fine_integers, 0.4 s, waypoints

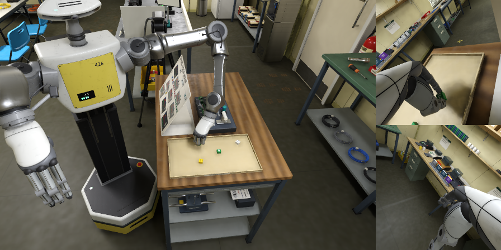R 606 -222 423, 0 0 -100, 100 0 0, 104, tips 9 -10 133, 25 112 135, 7 113 135, -11 113 131. L 436 358 39, 0 0 -100, -43 90 0, 5, tips 16 -34 134, 18 -63 135, 7 -48 75, -11 -43 67. Base. Camera 1033 -152 899, -59 43 -69, 57 82 3
60630,-22195,42286,-22207,-22207,43,10370,876,-995,13308,2490,11223,13492,653,11267,13535,-1139,11307,13135,43641,35770,3860,-6912,30603,-19,504,1588,-3421,13391,1751,-6337,13526,686,-4754,7549,-1065,-4344,6673,0,0,0

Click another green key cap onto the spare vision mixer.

60583,-22172,42314,-22209,-22211,16,10370,877,-993,13309,2491,11221,13493,655,11266,13535,-1140,11305,13136,38911,39824,9329,-6858,30702,-33,0,2088,-7021,11691,2396,-2848,11633,691,-4763,7061,-1064,-4444,6277,-24,51,-8
